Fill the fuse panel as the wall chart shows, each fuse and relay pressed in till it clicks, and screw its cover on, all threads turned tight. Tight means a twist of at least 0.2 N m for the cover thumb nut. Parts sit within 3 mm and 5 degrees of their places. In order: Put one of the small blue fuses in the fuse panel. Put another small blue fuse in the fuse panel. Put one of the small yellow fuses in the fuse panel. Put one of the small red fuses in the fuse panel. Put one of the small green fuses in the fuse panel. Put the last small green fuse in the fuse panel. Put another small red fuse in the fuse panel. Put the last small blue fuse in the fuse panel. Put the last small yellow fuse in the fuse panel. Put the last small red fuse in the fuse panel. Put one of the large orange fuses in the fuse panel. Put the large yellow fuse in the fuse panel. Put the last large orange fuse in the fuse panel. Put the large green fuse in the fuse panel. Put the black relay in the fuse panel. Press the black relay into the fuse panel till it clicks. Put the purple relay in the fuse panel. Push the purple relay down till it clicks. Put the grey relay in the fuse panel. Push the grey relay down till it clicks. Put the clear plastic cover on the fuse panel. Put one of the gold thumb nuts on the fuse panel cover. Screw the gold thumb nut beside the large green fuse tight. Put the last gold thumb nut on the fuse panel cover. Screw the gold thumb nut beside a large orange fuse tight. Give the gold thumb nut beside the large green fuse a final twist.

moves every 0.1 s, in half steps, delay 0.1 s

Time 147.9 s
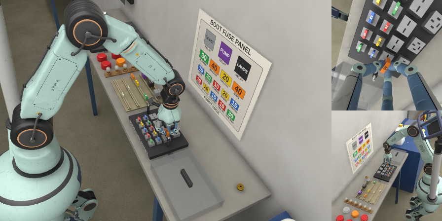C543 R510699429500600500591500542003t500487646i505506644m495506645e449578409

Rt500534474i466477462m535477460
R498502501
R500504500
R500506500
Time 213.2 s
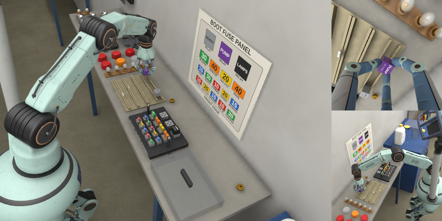C543 R484698532500600501590500543027t500479645i519510646m481510646e445606457

R531478402
R533484400
R533490400
R534494399
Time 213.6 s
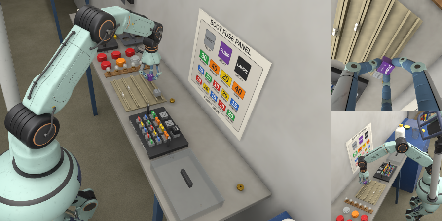C543 R492693511500600501590500543027t500479645i519510646m481510646e447593444

R534498402
R534500402i473487483m526487484
R533500400497500500500
R533498398
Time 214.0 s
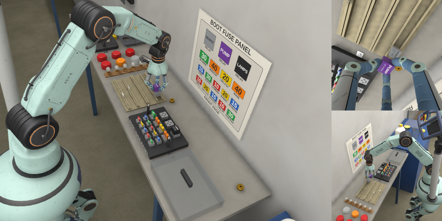C543 R500693486500600501590500543027t500479645i519511646m481510646e448586433

R534498399
R533500400
R534500399
R533504406
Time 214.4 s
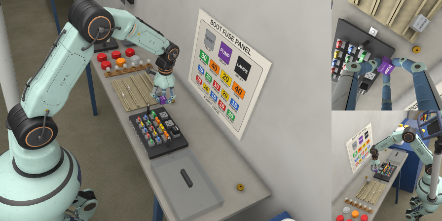C543 R507693467500600501590500543027t500479645i519511646m481510646e449582423

R529510411
R522516434
R513522460
R507522483
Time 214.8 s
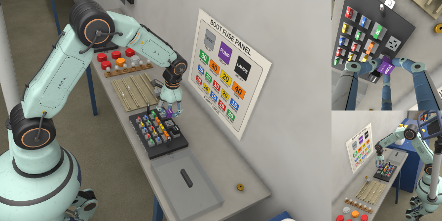C543 R513696451499600501590500543027t500479645i519511646m481510646e452582417

R503518495
hold
R500504500
Rt500518491m527488484
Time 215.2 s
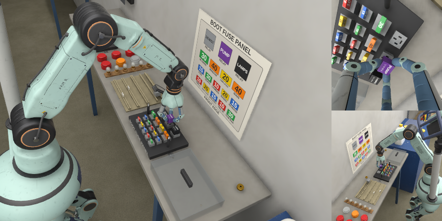C543 R513699449500600500590500543027t500479645i519511646m481510646e453583418

hold
hold
R498500501500502500500
R497502500
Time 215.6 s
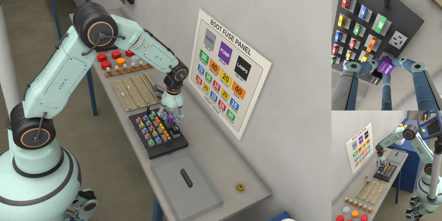C543 R513699449500600500591500542027t500479645i519511646m481511646e453583418

R497504500
R500504500i472487483
R500504500
R500504500
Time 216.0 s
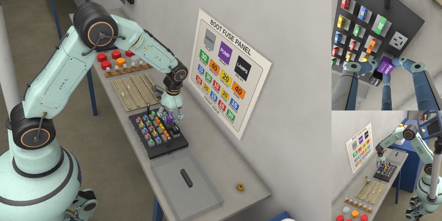C543 R513700449500600500591500542027t500479645i519511646m481511646e453583418

R500504500
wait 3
Rt500509496i485493493m515494493
R500500500t500499500i499500500m501500500
R500498500t500498500i502501500m498501500
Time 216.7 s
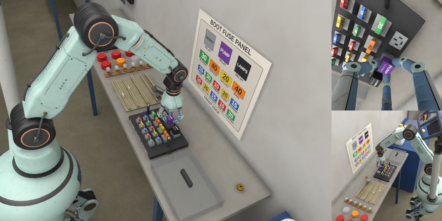C543 R513700449500600500591500542029t500479645i520511647m480511646e453583418

Rt500496500i503502500m497502500
R500498500t500492501i507504500m494504500
R500496500t500492501i507504500m493504500
R500490500i505503500m495503500
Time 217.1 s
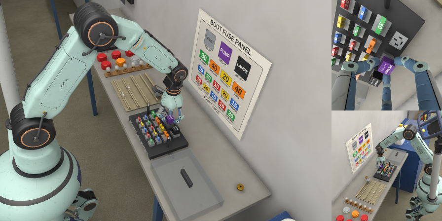C543 R513700449500600500591500542043t500471646i526515647m474515646e453583418

R500482500i502501500m498501500
R500478500
R497480500
R496484498
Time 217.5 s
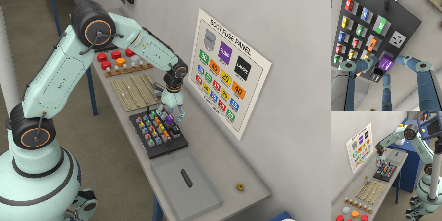C543 R513696449500600500591500542047t500469646i528516647m472516646e451581417

R499490498
hold
hold
R500500500
hold
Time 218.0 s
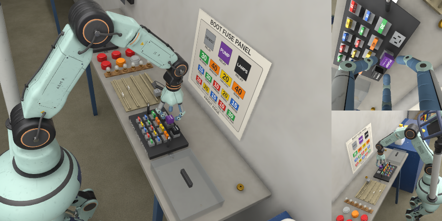C543 R513694449500600500591500542047t500469646i528516647m472516646e450581417

Rt500504500i495497500m504498500
hold
Rt500504500m504498500
Rt500504500i495497500m504498500
Rt500504500i495497500m504498500
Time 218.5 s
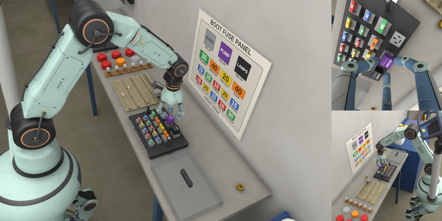C543 R513694449500600500591500542037t500474646i522513647m477514646e450581417

Rt500504500i495497500m504498500
Rt500504500i495497500m504498500
Rt500504500i495497500m504498500
Rt500504500i495497500m504497500
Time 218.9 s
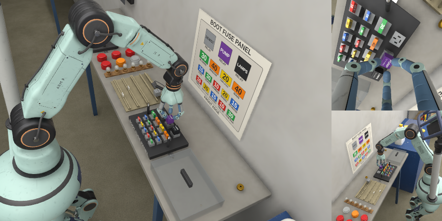C543 R513694449500600500591500542024t500480646i515509647m482511646e450581417

Rt500504500i495497499m504497500
Rt500504500i495497499m504497500
Rt500504500i495497500m504498500
Rt500504500m504498500
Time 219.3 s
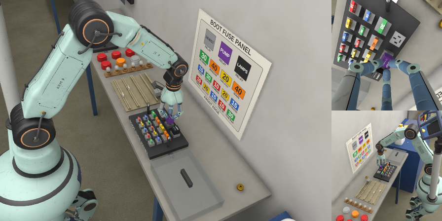C543 R513694449500600500591500542014t500484646i510506646m486508647e450581417

Rt500504500i496498500m504498500
Rt500504500i495497500m504497500
Rt500504500m504497500
Rt500504500i496498500m504497500
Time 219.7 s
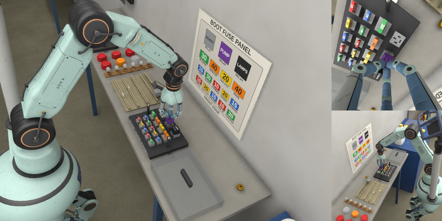C543 R513694449500600500591500542003t500489646i506503647m490505647e450581417

Rt500505500m505498500
Rt500505500m505497499
R500504500m503499499
R500508500t500504497i493496496m507496496
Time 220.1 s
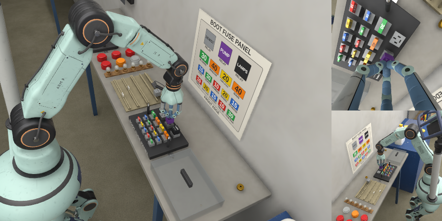C543 R513694449500600500591500542000t500492648i506504648m492504648e451581417

R500508500t500505497
R500508500
R499512498
R500516497
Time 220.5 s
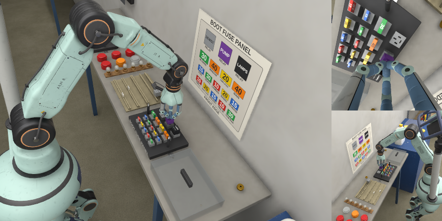C543 R513696449500600500591500542000t500492647i505503647m493503647e451581417

R500520497m507497497
R500522500
R500526500t500519489i477487483m524487483
R500530500t500532476i463479461m538479462
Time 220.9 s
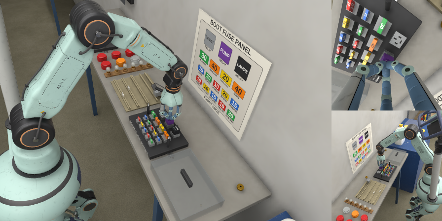C543 R513697449500600501591500542000t500493646i505502647m494502647e452581417

R499534498t500538466i457475445m543476446
R500528497t500537467
Rt500536468i458476447m542477448
hold
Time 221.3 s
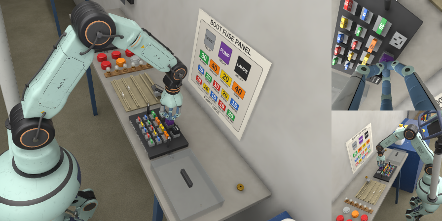C543 R513698449500600501591499542000t500494645i504503646m495502646e452582418

hold
R500514497t500532473i461478455m539479456
R500502497t500511489i481489481m519490481
R500498497t500484499i511506498m490507498
R499496498t500475502i523513501m478514501
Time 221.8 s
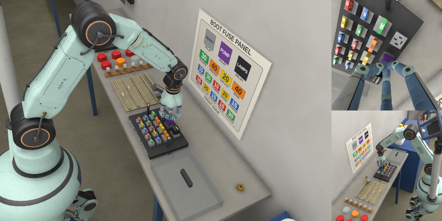C543 R513698449499600500591500542000t500491643i505503644m493502643e452582417

R500488500
R500480503t500487502
R496474520
R490470540
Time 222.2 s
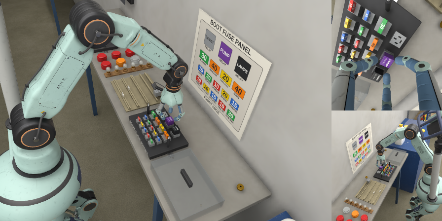C543 R512694450500600500591500542046t500469647i526515647m473515646e450581417

R483478570
R477488593
R474498607500498500500
R473502613
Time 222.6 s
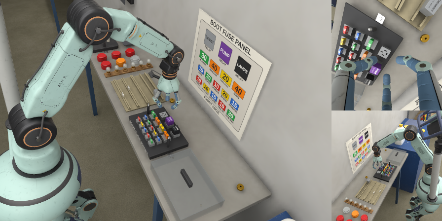C543 R508691469500600500590500543047t500468647i527516647m473516646e449582424

R472508611
R474512607
R476520600
R479526586
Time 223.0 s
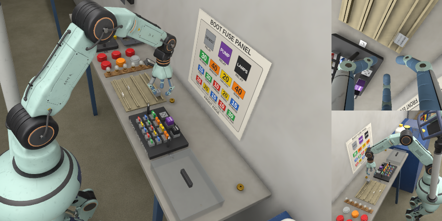C543 R501693492500600499590500543047t500468647i527516647m473516646e449589436

R484528561
R490528538
R496522517
R501516504
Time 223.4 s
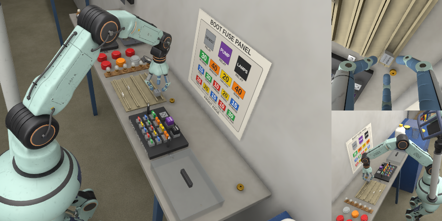C543 R499699501500600500590500543047t500468647i527516647m473516646e450595443

hold
hold
hold
R499510498
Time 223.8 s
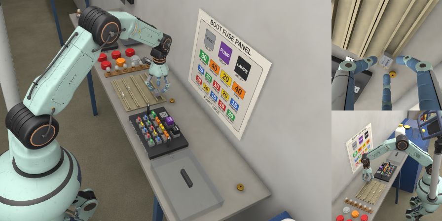C543 R499700501500600500590500543047t500468647i527516647m473516646e451595443

R498518501
R498522501
R500522500
R500518500
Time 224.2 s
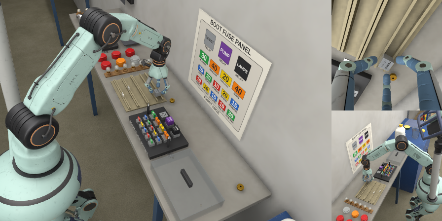C543 R499704502500600500590500543047t500468647i527516647m473516646e451597444

R500512500
R500508500
hold
R500502500
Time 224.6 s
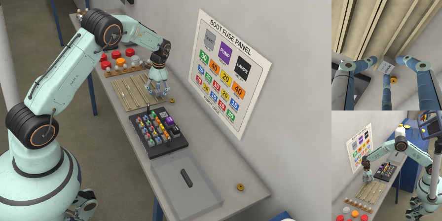C543 R499706502500600500590500543047t500468647i527516647m473516646e452598445

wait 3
Rt500505500i495497500m504498500
hold
Rt500505500m504498500
Rt500505500i495497500m504497500
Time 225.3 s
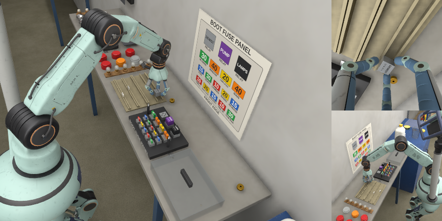C543 R499706502500600500590500543038t500473647i523513647m476514646e452598445

Rt500505500i495497500m504497500
Rt500505500i495497500m504497500
Rt500502500i499500500m501500500
Rt500507497i490494495m510495496
Rt500515492i480488488m520489489
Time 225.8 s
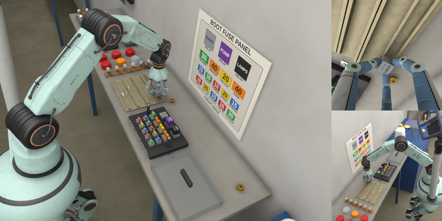C543 R499706502500600500590500543031t500477647i520511647m478512647e452598445

Rt500521489i473484482m527485483
R500496500i474486483
R500490500t500518491i474486484m525486485
R500478497
